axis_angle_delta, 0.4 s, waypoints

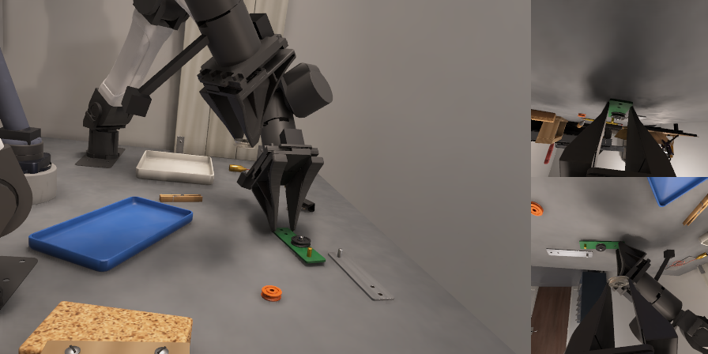R 310 -137 912, 54 35 -76, -56 83 -1, 27. L 395 -75 774, 15 -66 -73, 98 18 3, 29. Camera 240 -649 993, 20 95 -24, 98 -16 14

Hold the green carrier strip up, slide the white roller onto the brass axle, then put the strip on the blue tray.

right position: 1.5 1.0 -1.7; rotation: -0.55 0.84 0.07 1.7; gripper: 2.2
left position: -1.2 1.5 3.7; rotation: 0.85 -0.51 -0.14 1.5; gripper: 2.4
